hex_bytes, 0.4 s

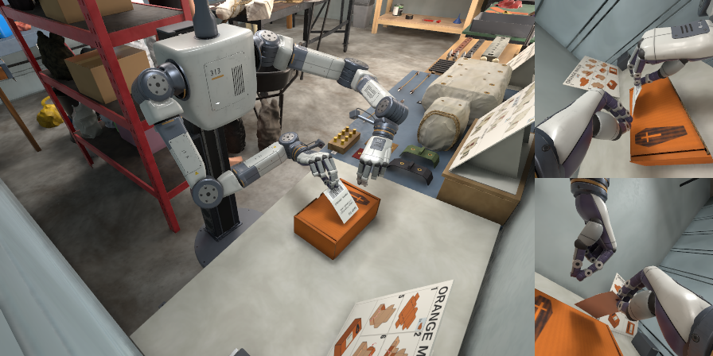R 162 600 660, 33 53 -78, 33 -84 -43, 0, tips 14 40 124, 23 49 125, 5 50 124, -10 43 56, -22 42 51. L 261 612 686, -10 98 -18, 49 21 84, 0, tips 15 -42 124, 24 -50 125, 6 -51 125, -10 -41 60, -21 -40 54. Base. Camera 1555, -3 65 76, 100 5 0

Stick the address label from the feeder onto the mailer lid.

81B5EC86A7977FD825FFF8008008008008008008008008008008008008008008008E150CAA1800800800FFF800800800800800800800800800800800800800800800800800800
